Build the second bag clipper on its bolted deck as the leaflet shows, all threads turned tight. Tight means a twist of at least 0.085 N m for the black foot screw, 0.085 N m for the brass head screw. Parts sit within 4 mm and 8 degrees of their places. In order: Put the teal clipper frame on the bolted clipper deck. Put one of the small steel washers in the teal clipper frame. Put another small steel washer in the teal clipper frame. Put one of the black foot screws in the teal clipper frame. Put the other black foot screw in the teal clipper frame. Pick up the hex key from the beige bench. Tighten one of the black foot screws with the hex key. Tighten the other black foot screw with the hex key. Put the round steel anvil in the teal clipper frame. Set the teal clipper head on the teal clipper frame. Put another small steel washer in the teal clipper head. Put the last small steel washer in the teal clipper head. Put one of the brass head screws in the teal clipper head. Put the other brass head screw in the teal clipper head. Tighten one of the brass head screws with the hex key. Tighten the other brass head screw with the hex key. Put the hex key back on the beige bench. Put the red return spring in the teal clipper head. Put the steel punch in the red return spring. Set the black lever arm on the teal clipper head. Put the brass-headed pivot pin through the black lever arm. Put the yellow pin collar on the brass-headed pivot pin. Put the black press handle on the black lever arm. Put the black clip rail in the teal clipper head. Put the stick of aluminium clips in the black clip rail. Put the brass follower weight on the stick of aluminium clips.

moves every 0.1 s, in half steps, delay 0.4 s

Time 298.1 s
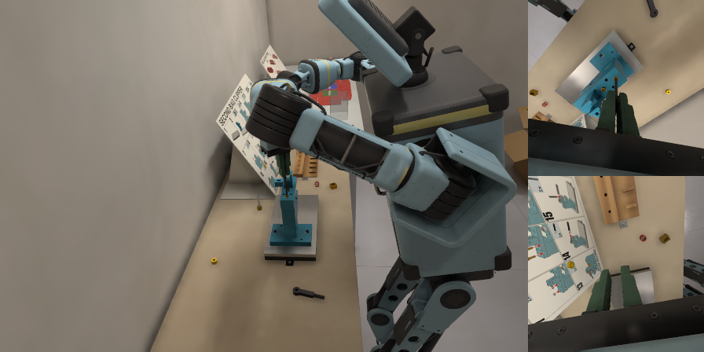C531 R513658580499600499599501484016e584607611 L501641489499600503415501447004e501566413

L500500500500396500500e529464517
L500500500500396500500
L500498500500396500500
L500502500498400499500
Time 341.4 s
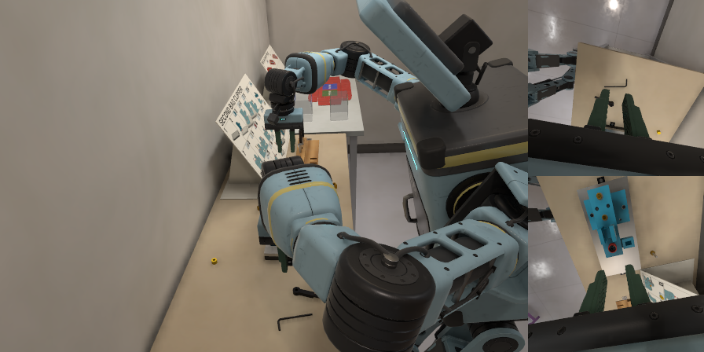C531 R505637516499600499401499516028e564586565 L499641395499600501401498514020e521581321

B513466500
B514464500
B514463500
B514462500
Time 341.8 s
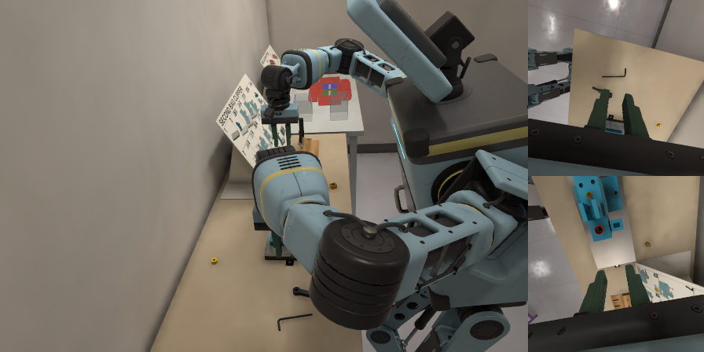C531 R502637528499600499401499516028e562586577 L497641407499600501401498514020e518581333

B514462500
B515463500
B515463500
B514464500
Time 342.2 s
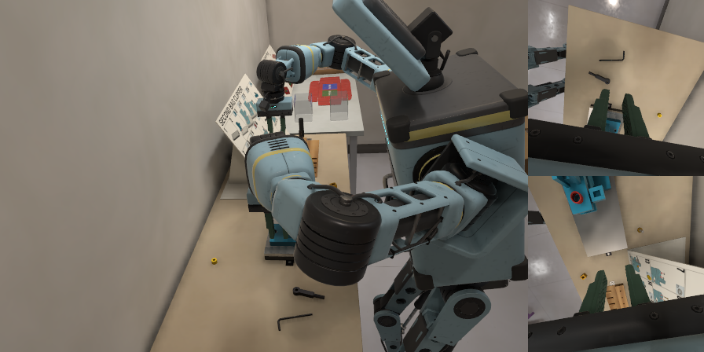C531 R499637544499600499401499516028e559586593 L493641423499600501401498514020e515581349

B513466500
B512469500
B511471500
B510474500
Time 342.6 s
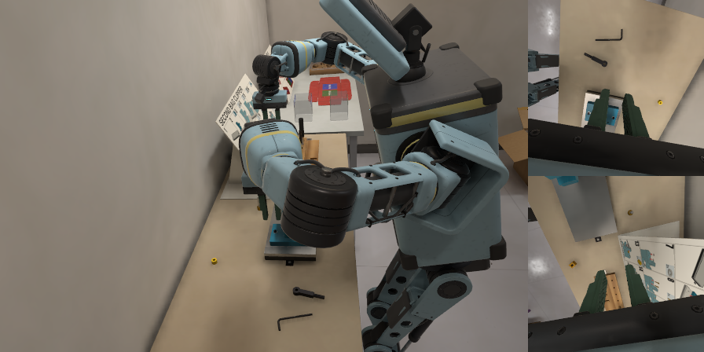C531 R495637562499600499401499516028e555586610 L490641441499600501401498514020e511581366

B509478500
B507482500
B505485500
B504489500
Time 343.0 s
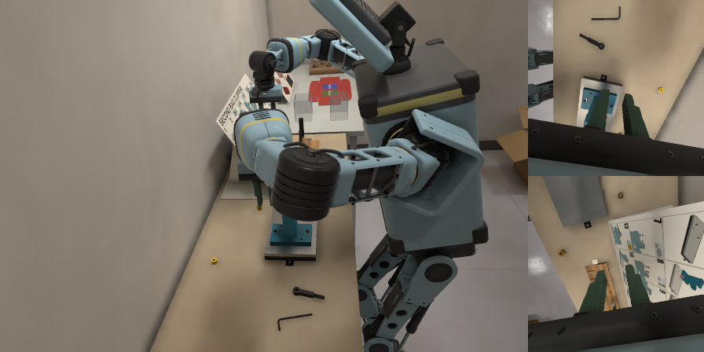C531 R492637575499600499401499516028e552586625 L487641454499600501401498514020e508581380

B502494500
hold
hold
hold
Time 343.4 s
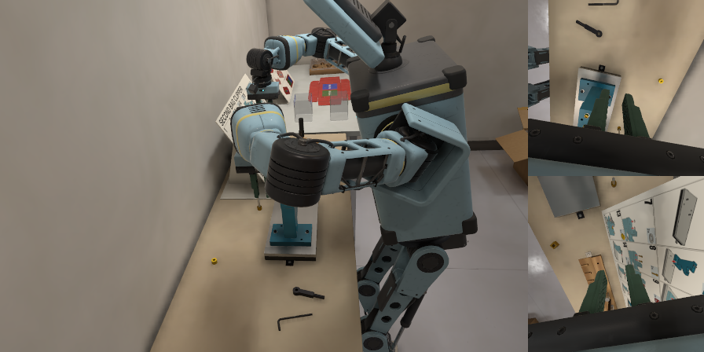C531 R490637585499600499401499516028e550586634 L485641464499600501401498514020e506581389

hold
hold
R508514516500480500508 L497500480
R519528532500456500500 L494500452
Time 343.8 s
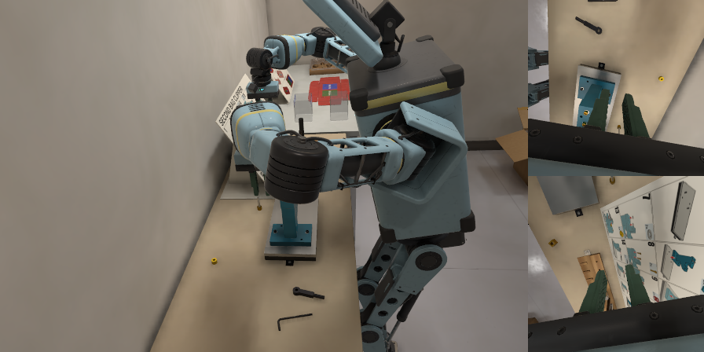C531 R490637587499600499401499516028e550586635 L484641466499600501401498514020e506581391

R532544550500432500500 L490500424
R540554563500414500500 L487500408
R542562570500406500500 L486500399
R542562570502404501500 L487500402e562528442
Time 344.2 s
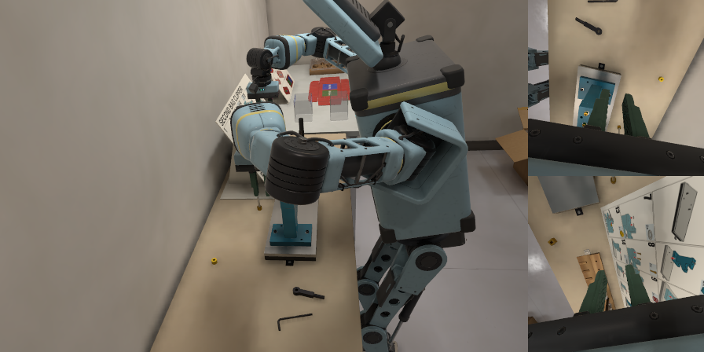C531 R490638588499600499401499510029e551587636 L484641464499600501401498514020e507582389

R542560567502406501500 L489500422e549520459
R542560567500406500500e565526517 L492500441e537514475
R541560569501406498500e562522512 L494500468
R540558570502406501500 L497498488
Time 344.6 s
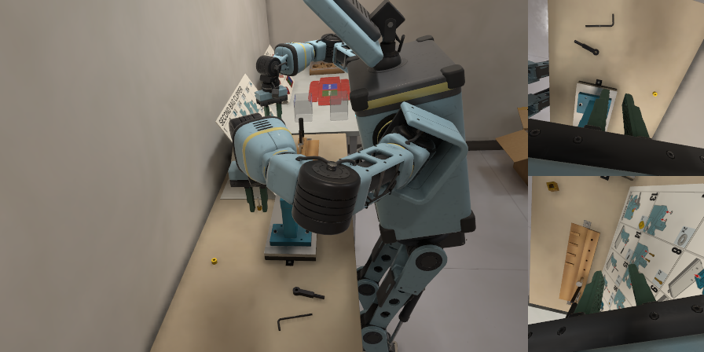C531 R498649600499600498412498453036e563596643 L482641445498600501401498514020e518588376

R542562567500406500500
R540558566500408500500
R539556565502410501500
R539556565502410501500
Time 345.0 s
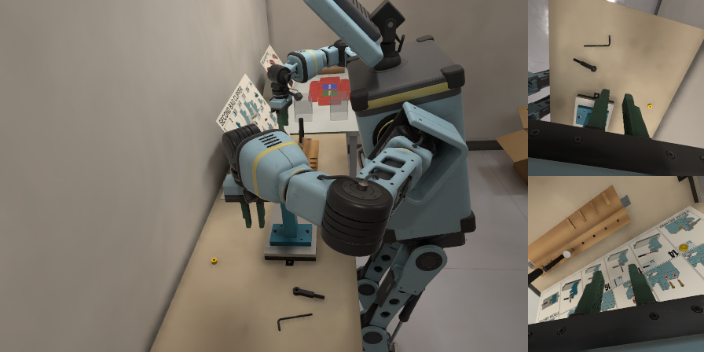C531 R507662615499600499463498407036e577602647 L480641432498600501401498514020e527591369

R537556561500416500500
R533558553500426500500
R524556538500444500500
R511546521500470500500
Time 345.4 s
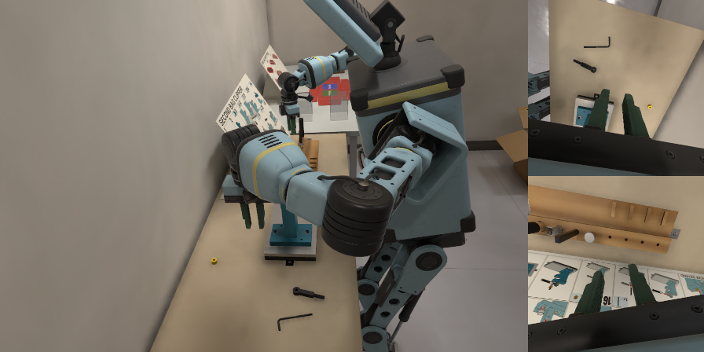C531 R515675629499600499530499405036e589607648 L480641431498600501401498514020e527592369

R502534507
R500518500
hold
hold
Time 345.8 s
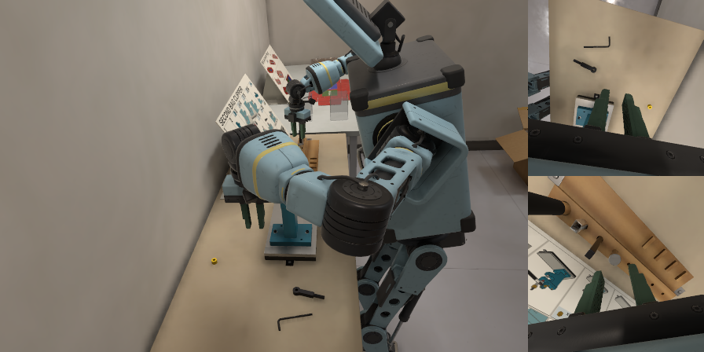C531 R522686640499600499572500431036e595609647 L480641431498600501401498514020e526592369

R500514500
R500528500
R500530500
R501522498
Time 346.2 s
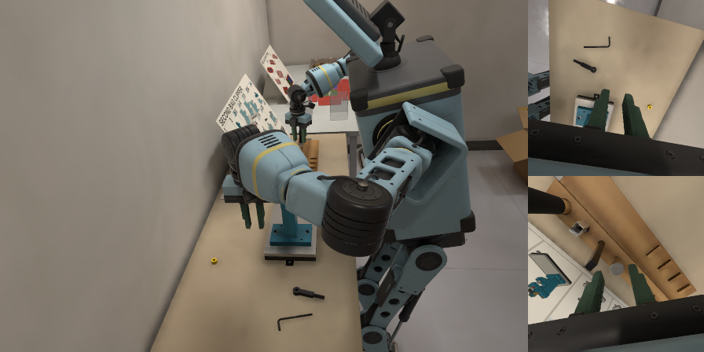C531 R522692641499600499577500437036e594609647 L480641431498600501401498514020e526592369

hold
hold
R500500500
R500500500499500502464
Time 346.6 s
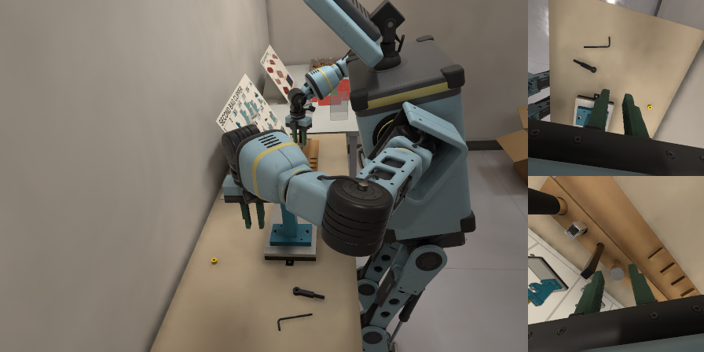C531 R522696641499600499577500436036e592610647 L480641431498600501401498514020e526592369

hold
hold
hold
hold
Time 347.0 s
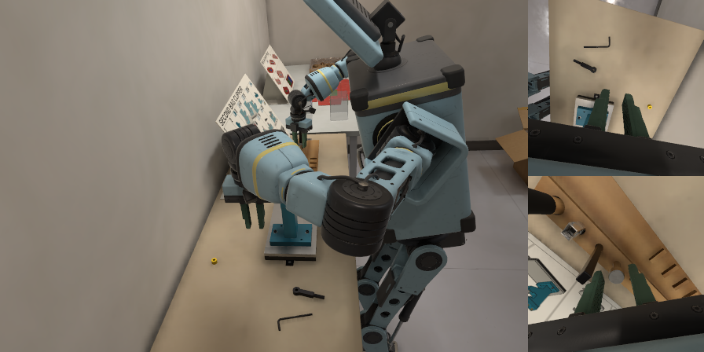C531 R522698641499600499577500436036e592610647 L480641431498600501401498514020e526592369

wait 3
R500484500
R500468500
R500454497
R497448488
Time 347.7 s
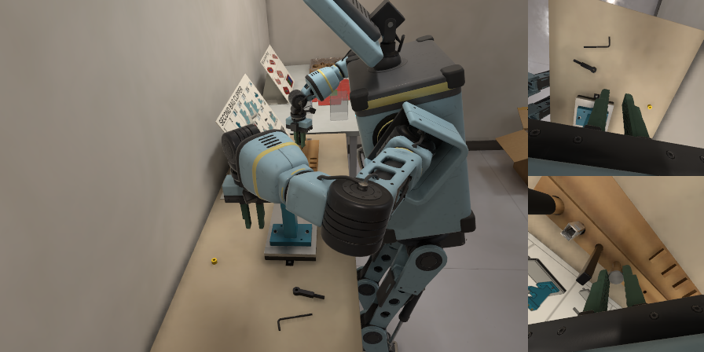C531 R522698641498600498577500436021e592610647 L480641431498600501401498514020e526592369

R493448462501496498500
R491452436501492498500
R487458415500490500500
R487462402498490499500
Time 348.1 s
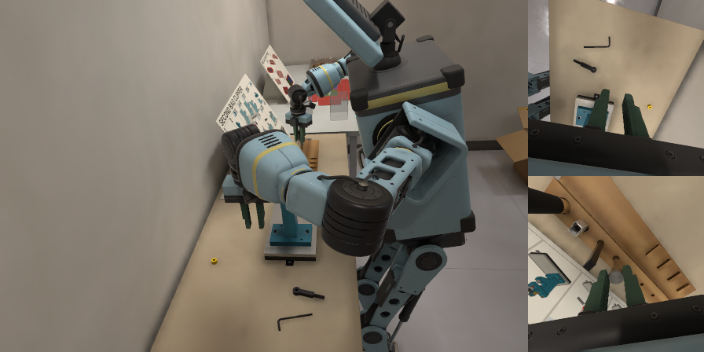C531 R522692641498600498577501437021e595609647 L480641431498600501401498514020e526592369

R486462399498488499500
R485462401500488500500e444484500
R486462399500488500500
R485458398500488500500
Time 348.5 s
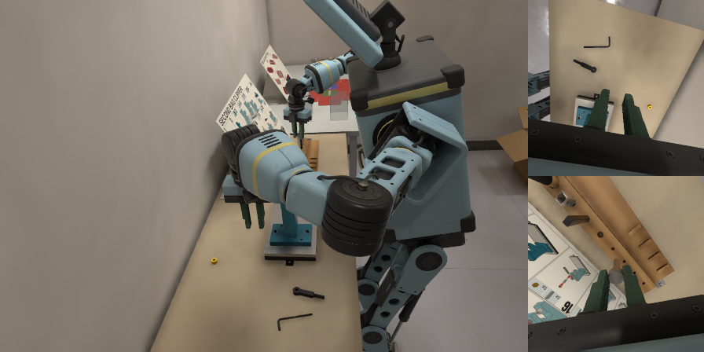C531 R521681626498600499581501441021e594608647 L480641431498600501401498514020e526592369

R486462396498488499500 L500500500
R485464398498488499500
R485462398500488500500
R485460398500488500500e404466467
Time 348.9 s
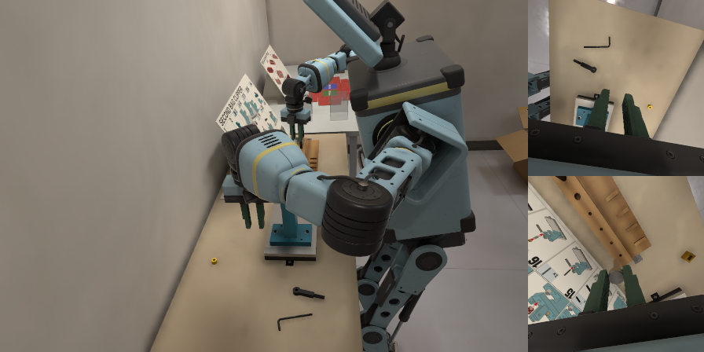C531 R518672604499600499586501449021e583606647 L480641431498600501401498514020e526592369

R486462399500488500500e403462459
R483462399500488500500e403460449
R485464398498488499500
R485458398497488500500
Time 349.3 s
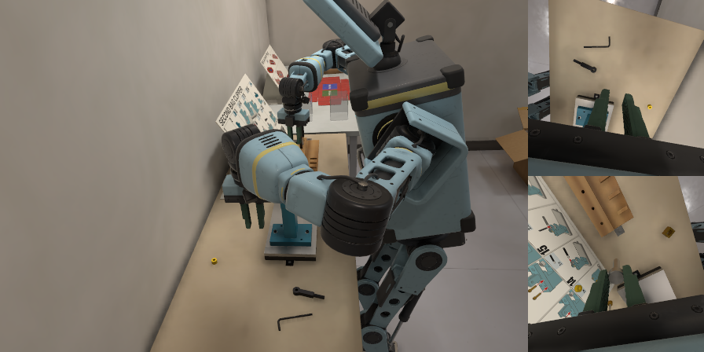C531 R515664582499600499590500457021e564601644 L480641432498600501401498514020e526592369

R486462399500488500500
R486462399500488500500e424466422
R486462399499488502500e433464416
R483462399499488502500e440468414
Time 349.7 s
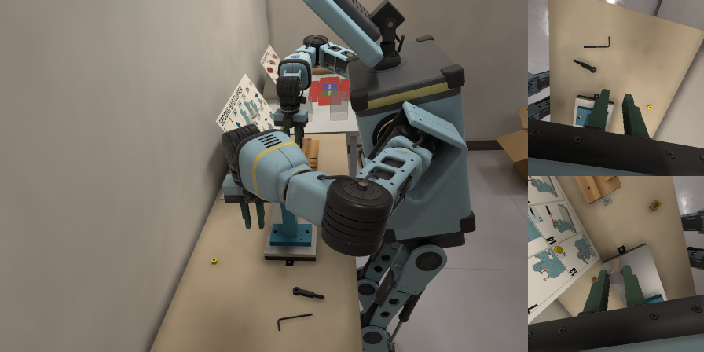C531 R512656560500600500594500465021e543593633 L480641431498600501401498514020e526591369

R486464399500488500500e443474409
R486462399500488500500e452474408
R485466404498490499500e462478411
R487476415498490499500
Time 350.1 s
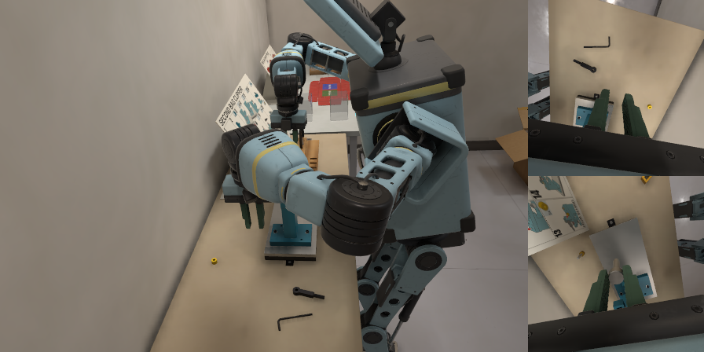C531 R509649541499600500596501472021e526585615 L480641431498600501401498514020e526591369

R493502447499494502500
R499526479
R500522497
hold
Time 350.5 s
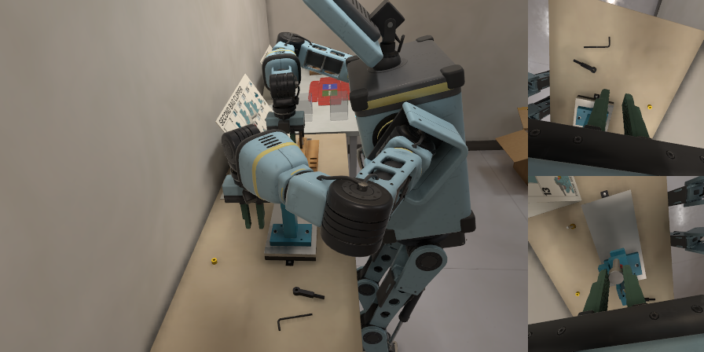C531 R506640517500600500598500481021e516580595 L480641431498600501401498514020e526592369

hold
R500500500
hold
R499508502
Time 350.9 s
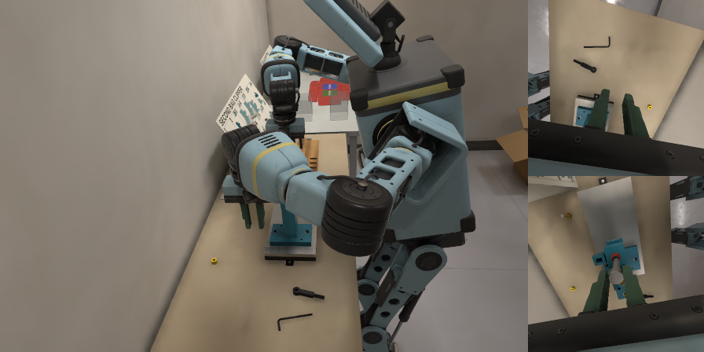C531 R505643513500600500599500483021e513581588 L480641432498600501401498514020e526591369

R500514500499498502500
R498518499
R498520499
R500520500
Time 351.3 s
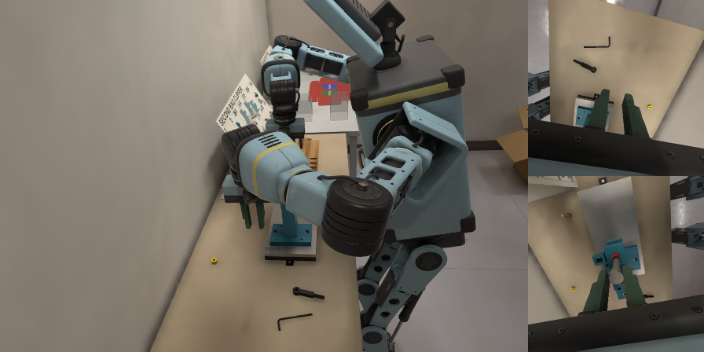C531 R505644513499600500599501483021e513581588 L480641431498600501401498514020e526591369

R502518501
R502514501
R500510500
hold
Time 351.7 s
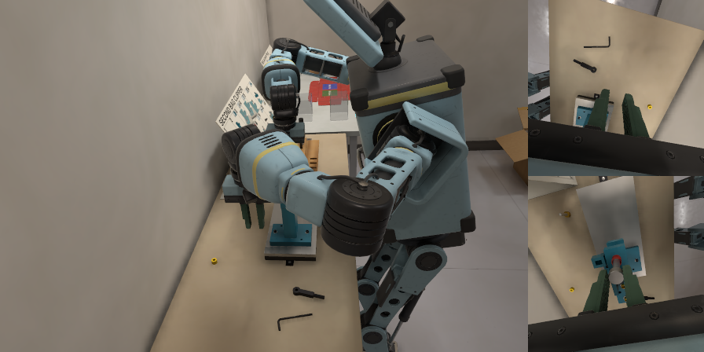C531 R505648513499600499599501484021e512583589 L480641431498600501401498514020e526591369

hold
R500500500
hold
hold
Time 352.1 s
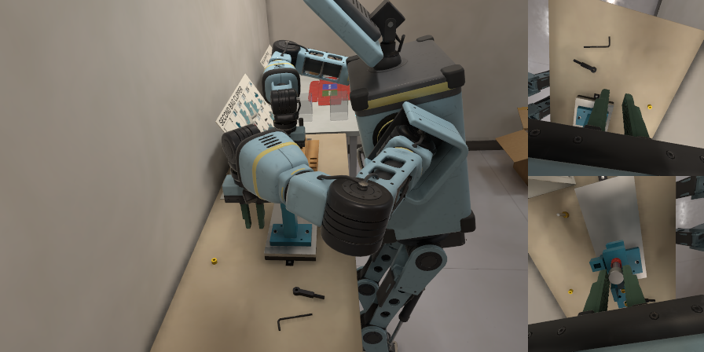C531 R505650513499600499599501484021e512585589 L480641431498600501401498514020e526591369

R500508500
R500516500
R500524500
R500526500
R500520500
R500512500
hold
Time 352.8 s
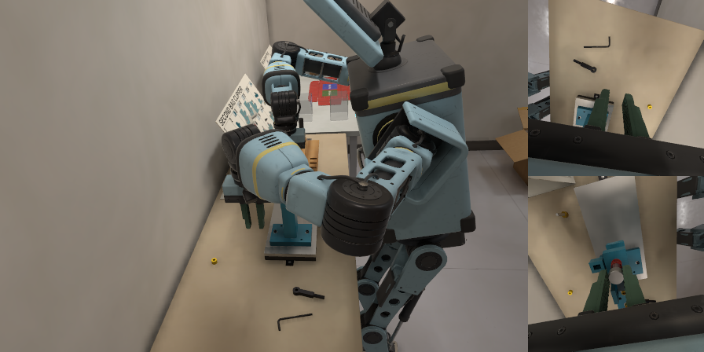C531 R505652513499600499599501484021e511586588 L480641431498600501401498514020e526591369

R500502500
hold
hold
R500502500500500500511
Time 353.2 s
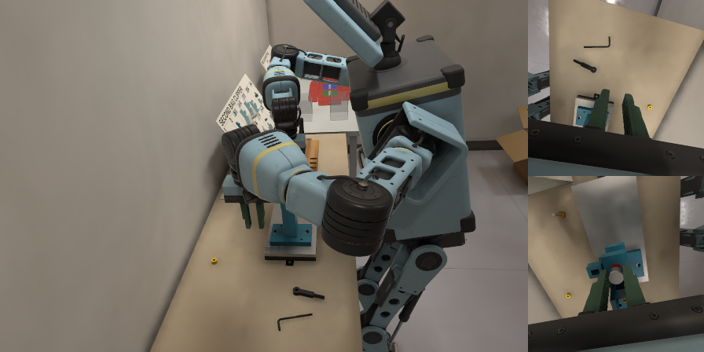C531 R505657513499600499599501484021e511588588 L480641431498600501401498514020e526591369

hold
hold
hold
hold
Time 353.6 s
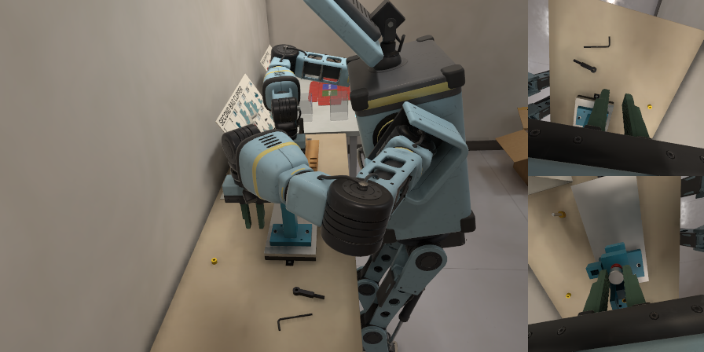C531 R505657513499600499599501484022e511589588 L480641431498600501401498514020e526591369

hold
R500484500 L512518501500516497505
R501470506 L524538501498536493500
R500468533 L539560502497556490500
R498472562 L550574503498570486500
R499478587e539486580 L558582506501578483500
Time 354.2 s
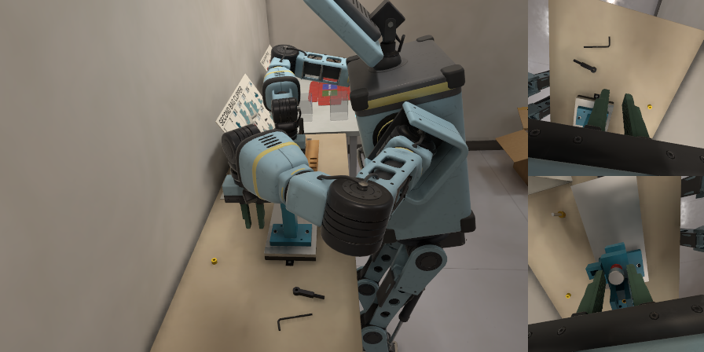C531 R505657513499600499599501484032e511589588 L480641431498600501401498515020e526591369

R499482600 L558584506501580483500
R500484603501500498500 L556584505503580482500e488518506
R500484603 L556584505507580480500e484516508
R499486604 L555584504510580480500
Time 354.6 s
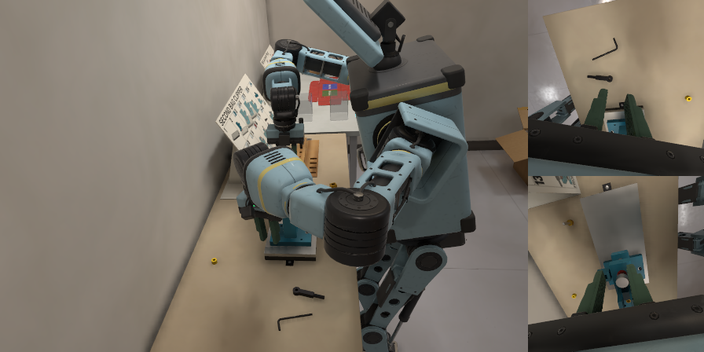C531 R505651519499600499599501484032e514586595 L488653432505600498414506550025e526596368

R500488606 L558584504511580478500
R499480604e578504569 L556580505513578477500
R501484604501500498500e580508563 L555582504514576478500
R499486604e577512554 L546576502513562482500
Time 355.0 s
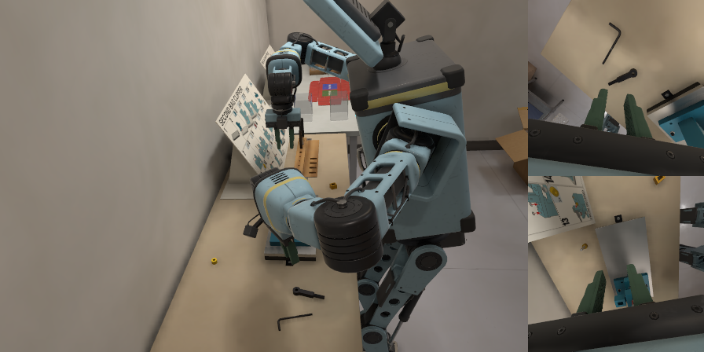C531 R505647544499600499599501484032e526585615 L502674433517598493466513593025e524600370

R499488600 L533568503511546486500e484540515
R498488582 L516554502506524492500e490538510
R499490557 L506540499502508497500
R500494530 L500520500
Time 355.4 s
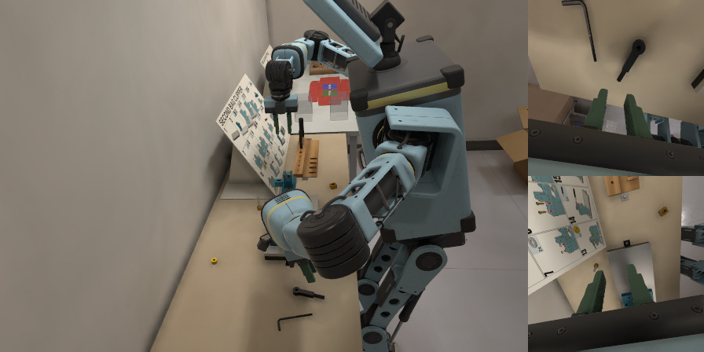C531 R505643566499600499599500484032e542588631 L513692435527596489524505597025e518607373

L500506500
hold
hold
hold
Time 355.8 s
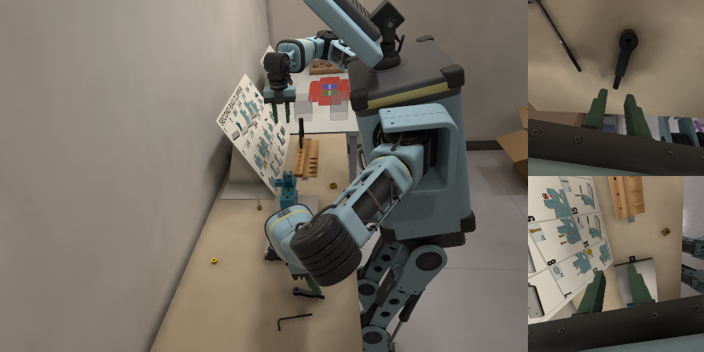C531 R505641581499600499599500484032e555591639 L517702435530594487539500592025e515614376

hold
L498518499499498502500
L498536499499496502500
L501536498
L500526500
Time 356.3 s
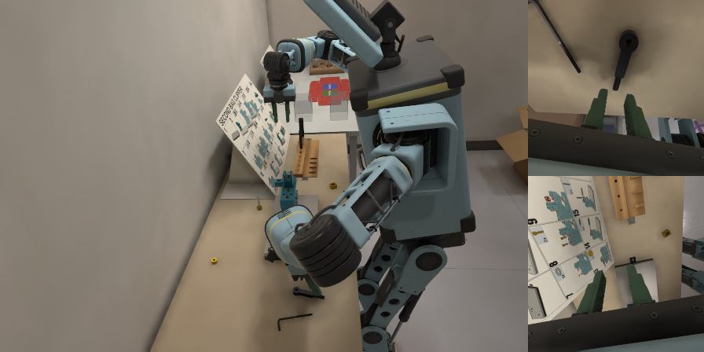C531 R505641582499600499599500484032e556591639 L517703435530594487539500592025e515614376

hold
hold
L500500500
L500500500500500500474
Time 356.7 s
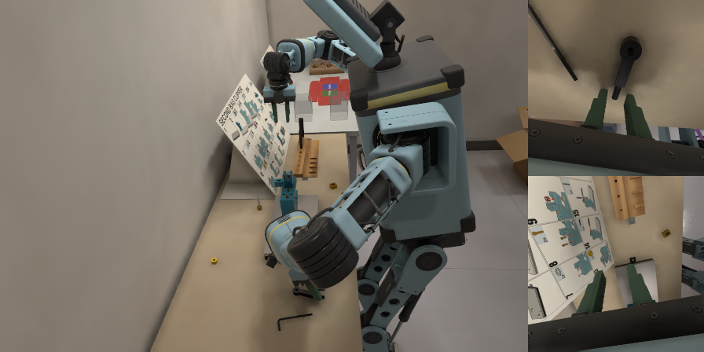C531 R505641582499600499599500484032e556591639 L516709434530595487537500593025e514616377

hold
hold
hold
hold
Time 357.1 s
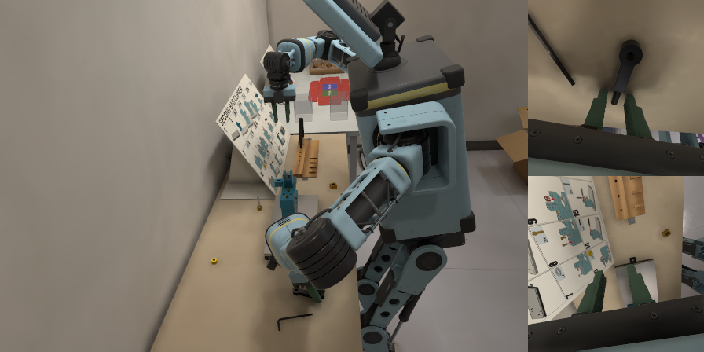C531 R505641582499600499599500484032e556591639 L516710435530595487537501593025e514617378

hold
hold
hold
R500486500 L500484500
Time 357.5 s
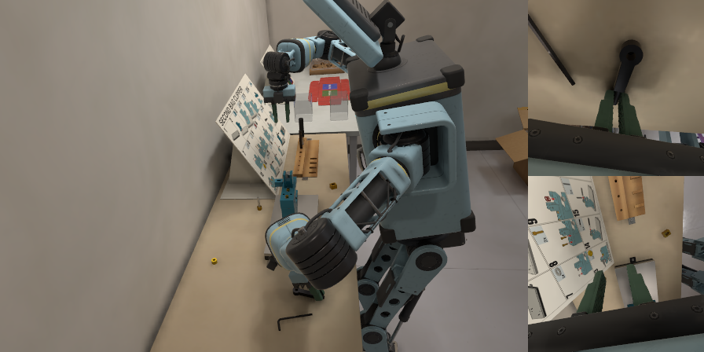C531 R505641582499600499599500484032e556591639 L516710435530595487538501593009e514617378

R499470494 L500464503501496498500
R494462468500494500500 L497444518501480496500
R490462440501488498500 L492432534500462490500
R486462419501484498500 L488420552497446480500e488470506
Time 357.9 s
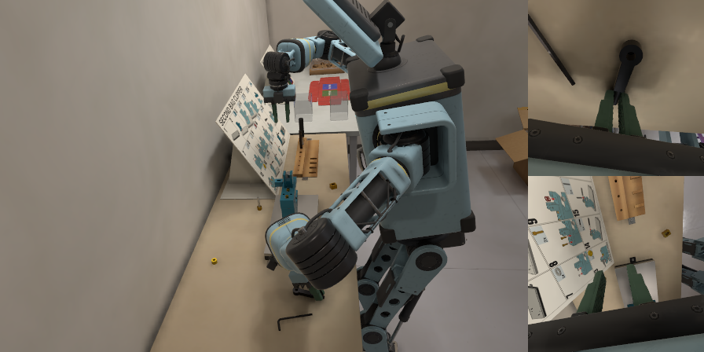C531 R505641582500600499599500484032e556591639 L516710435530595487538501593009e514617378

R485464408500480500496 L483410565497432475500
R485464404499480502500e436456439 L483404572493428470500
R485464404500480500500 L486404572491430466500
R485462404500480500500 L484404573489430462500
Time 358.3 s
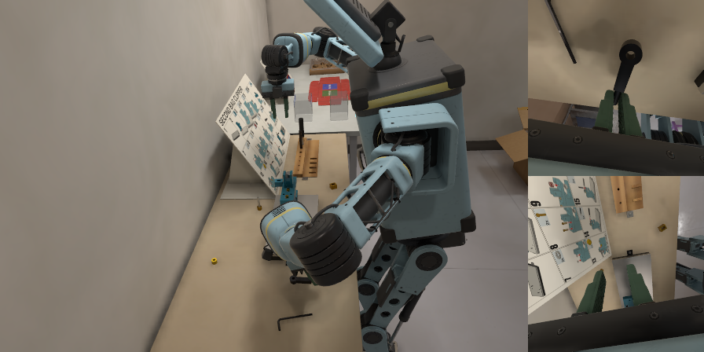C531 R504634576500600500599500489032e551587636 L516699438535594493523499597009e515613376

R484464402498480499500 L483404572486434459500
R484462402497480500500 L481402571482438454500e475476526
R485464404499480502500 L482402574479440451500e475474529
R487472405500480500500 L481410578477442447500e472482534
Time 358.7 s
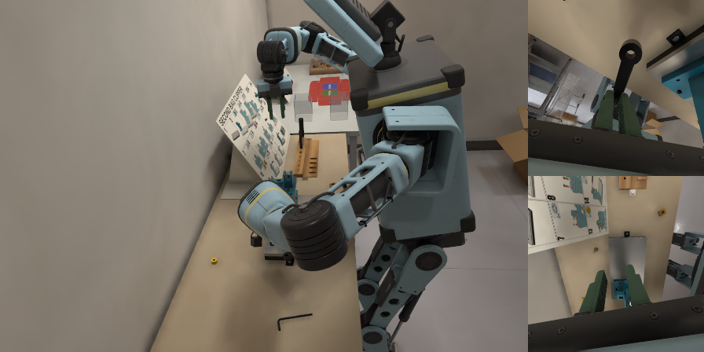C531 R500624553500600500600500505028e536578623 L512676455555582515466506594009e511608379

R488484403500480500500 L477418586474444442500e469488541
R492516408500480500500 L471434594471446435500e460498553
R497542422499480502500 L466448605472452434500e457504563
R499562452497486500500 L465470609471458433500e456518575
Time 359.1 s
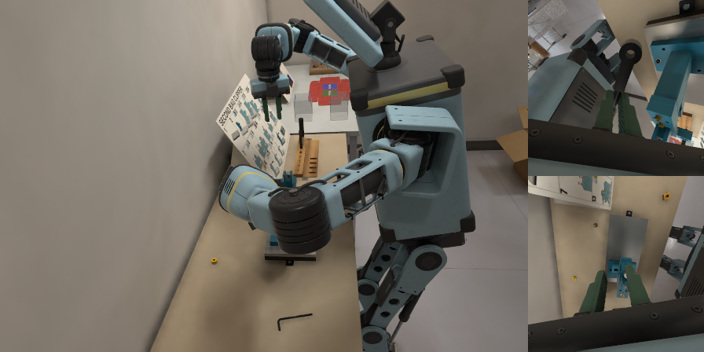C531 R497616532500600500598500520028e525572605 L508655471569563535434535567009e506603385

R501554476 L464480613471464433500e458526581
R500548493 L464488613471470433500e463534588
R500542500500500500500 L465496609471476433500e468540589
R500522500 L469494590476482442500e478534576
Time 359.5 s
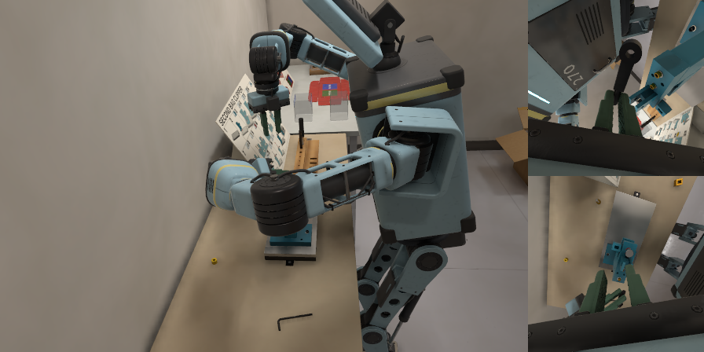C531 R496620515500600501594499533028e516572588 L502643489576540551439571535009e497602396

L479500564483488457500e486530555
L489498534493492477500e495516529
L499502512
L500502500
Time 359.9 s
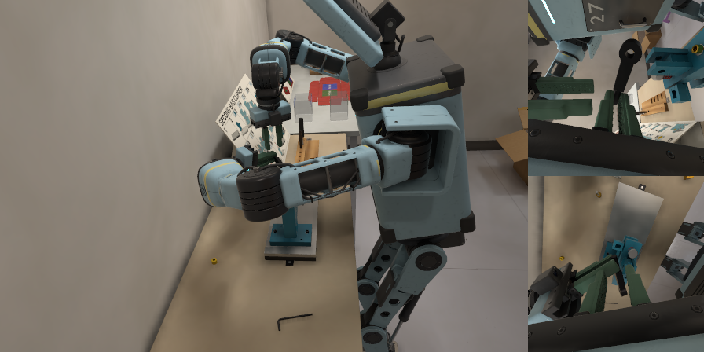C531 R496630512500600500594500535028e514576586 L494639513577512563479597507009e489608415

hold
hold
hold
R503508502496496509500
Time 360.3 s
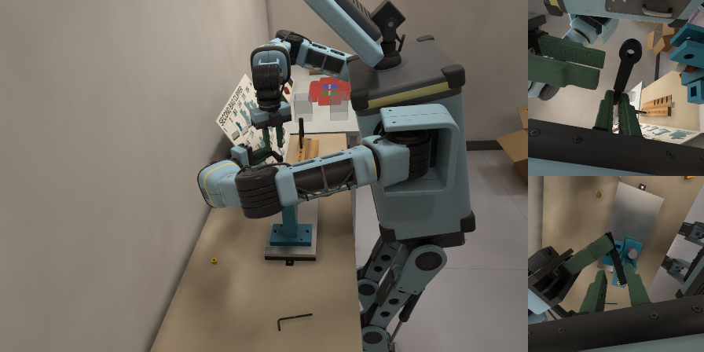C531 R496631512500600500593500535028e514576586 L491638521574501567499600500009e488612423

R505518504491492516500
R505526504491492516500
R500528503494496511500
R498526499
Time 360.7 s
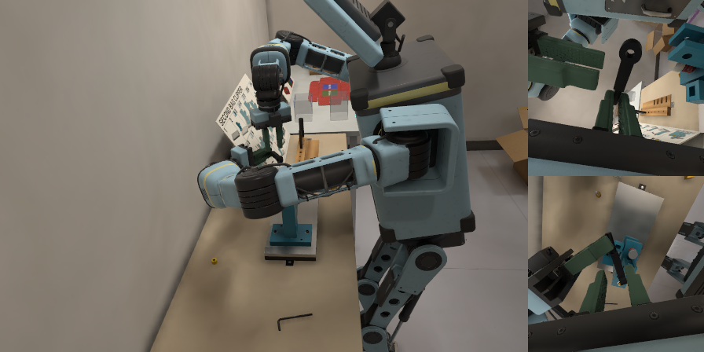C531 R496632512499600499593501536028e514577586 L491639521574501567499600500009e487612423

R497520498
R500510500500498500500 L500500500
hold
R500500500
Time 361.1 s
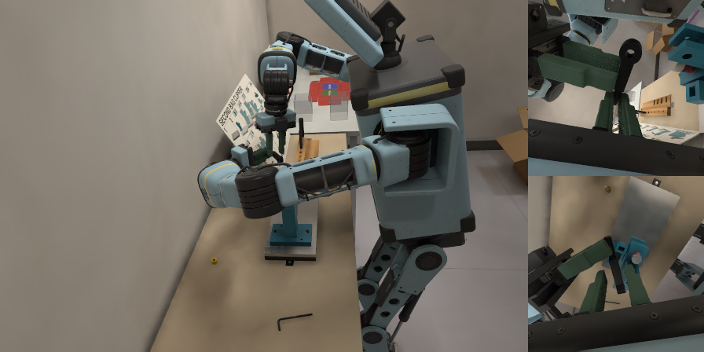C531 R496637513489599494591512539028e515579591 L491639521574501567499600500009e487612423

R500500500500500500472
hold
R500500500
hold
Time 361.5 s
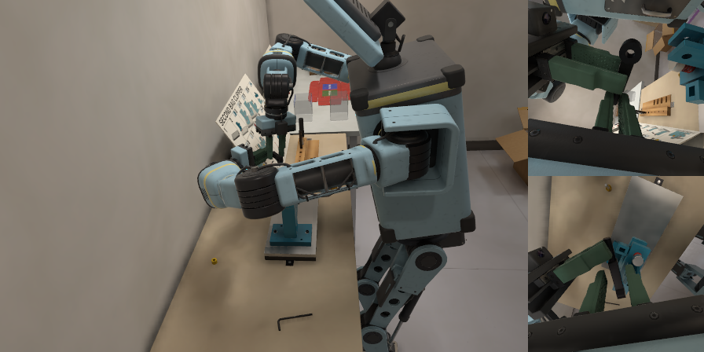C531 R496639512489599494591512540028e514580591 L491639521574501567499600500009e487612423

hold
hold
L500500500498500499516
hold
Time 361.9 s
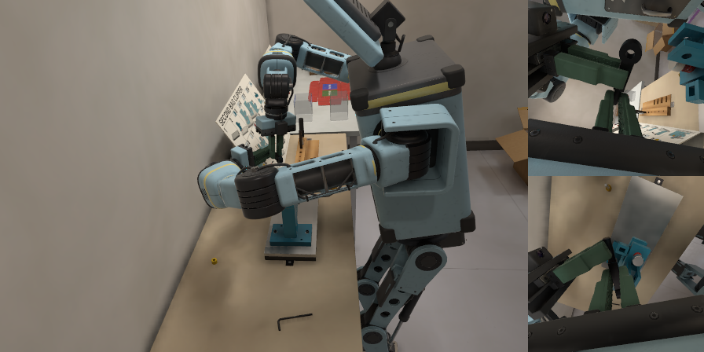C531 R496639512489599494591512540012e514580591 L491639521574501567499600500009e487612423

hold
hold
hold
hold
L490500490
